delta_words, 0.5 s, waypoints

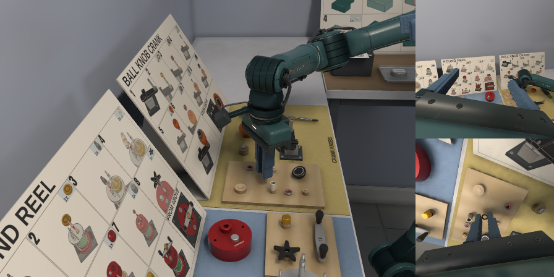R 91 504 688, 0 100 -1, -40 1 91, 13. L 212 137 428, -93 24 27, 33 24 91, 110. Camera 546, -3 52 85, 100 5 0

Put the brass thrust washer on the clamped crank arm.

R right 79 up 47 away 139 cw 13 close 2 L away 1
